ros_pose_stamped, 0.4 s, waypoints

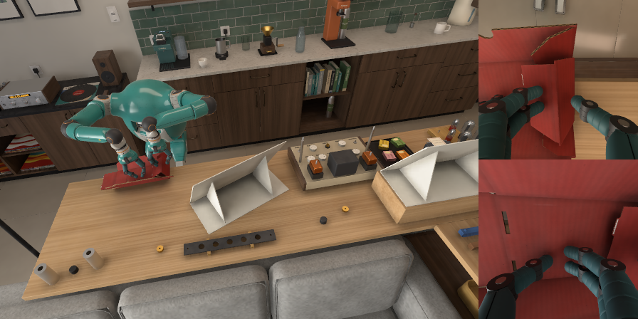R 558 61 892, 11 19 -98, -29 94 16, 14, tips 0 -16 145, 12 16 147, -12 16 147. L 511 178 925, 1 -3 -100, -10 99 -3, 36, tips 0 26 145, 12 -28 147, -12 -26 147. Base. Camera 1511 638 1854, -73 -5 -68, 0 100 -7
right_pose: {position: {x: 0.5585, y: 0.0607, z: 0.8918}, orientation: {x: -0.141, y: 0.984, z: 0.089, w: 0.067}}
right_gripper: {position: 0.0142}
right_thumb: {thumb_x: 0.0000, thumb_y: -0.0156, thumb_z: 0.1445}
right_index: {index_x: 0.0115, index_y: 0.0157, index_z: 0.1469}
right_middle: {middle_x: -0.0115, middle_y: 0.0158, middle_z: 0.1467}
left_pose: {position: {x: 0.5113, y: 0.1783, z: 0.9248}, orientation: {x: -0.048, y: 0.999, z: -0.016, w: 0.003}}
left_gripper: {position: 0.0360}
left_thumb: {thumb_x: 0.0000, thumb_y: 0.0258, thumb_z: 0.1452}
left_index: {index_x: 0.0115, index_y: -0.0284, index_z: 0.1470}
left_middle: {middle_x: -0.0115, middle_y: -0.0262, middle_z: 0.1468}
base: {forward: 0.0000, left: 0.0000, turn_left: 0.000}

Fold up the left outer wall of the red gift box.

right_pose: {position: {x: 0.5633, y: 0.0568, z: 0.8898}, orientation: {x: -0.153, y: 0.982, z: 0.092, w: 0.062}}
right_gripper: {position: 0.0558}
right_thumb: {thumb_x: 0.0000, thumb_y: -0.0496, thumb_z: 0.1465}
right_index: {index_x: 0.0115, index_y: 0.0307, index_z: 0.1469}
right_middle: {middle_x: -0.0115, middle_y: 0.0308, middle_z: 0.1467}
left_pose: {position: {x: 0.5141, y: 0.1804, z: 0.9438}, orientation: {x: -0.048, y: 0.999, z: -0.020, w: 0.001}}
left_gripper: {position: 0.0307}
left_thumb: {thumb_x: 0.0000, thumb_y: 0.0218, thumb_z: 0.1452}
left_index: {index_x: 0.0115, index_y: -0.0274, index_z: 0.1461}
left_middle: {middle_x: -0.0115, middle_y: -0.0249, middle_z: 0.1467}
base: {forward: 0.0001, left: 0.0001, turn_left: 0.000}
